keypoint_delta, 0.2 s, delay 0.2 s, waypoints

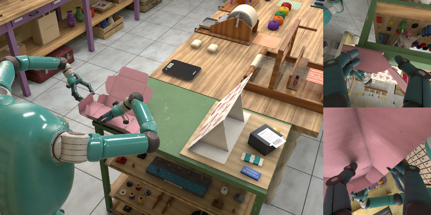R -278 1167 1314, -75 66 8, -41 -36 -84, 68, tips 0 -56 148, 12 24 147, -12 35 146. L -404 1169 1522, 63 59 -51, 52 17 84, 81, tips 0 50 146, 12 -49 147, -12 -48 146. Base. Camera 2057, 1 63 77, 100 -2 0

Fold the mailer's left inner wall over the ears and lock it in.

R502517499502509489497493488t500498500i500500500m500500500 L528551483505491510507515516t500499500i500500500m500500500 B501500500
